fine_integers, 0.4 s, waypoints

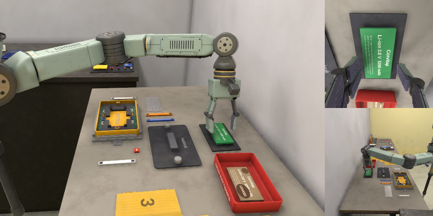R 860 -5 48, 0 -26 -97, 100 0 0, 64. Base. Camera 566 -630 459, 14 87 -47, 99 -14 3
86039,-540,4821,20831,20804,-2788,6409,0,0,0

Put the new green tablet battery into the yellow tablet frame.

85876,-360,4029,20830,20806,-2790,6407,21,34,-6
